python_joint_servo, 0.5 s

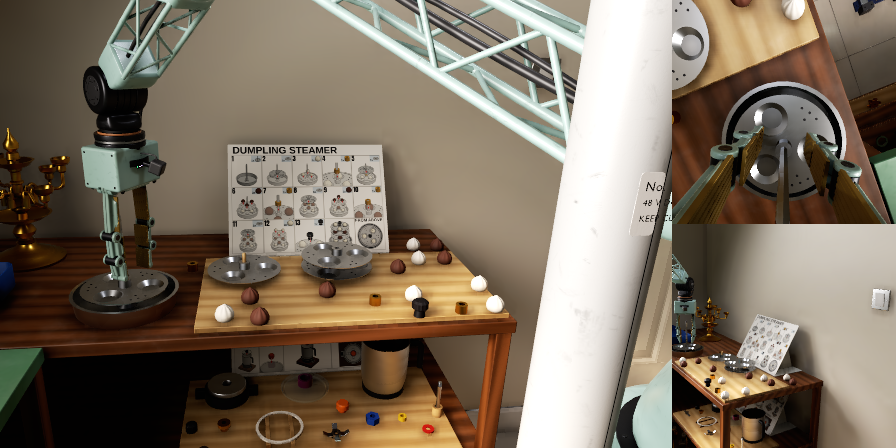R joints -39 60 66 0 53 -20, 803 628 105, 1 0 -100, -86 51 0, 60. Torso joints 155. Camera -272 401 546, 93 -16 -32, -16 -99 3
arm.servo_j([-0.683, 1.053, 1.153, -0.002, 0.926, -0.356])
arm.gripper.move(0.060)
torso.move(0.155)

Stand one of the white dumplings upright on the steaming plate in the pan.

arm.servo_j([-0.626, 0.897, 1.506, -0.004, 0.738, -0.304])
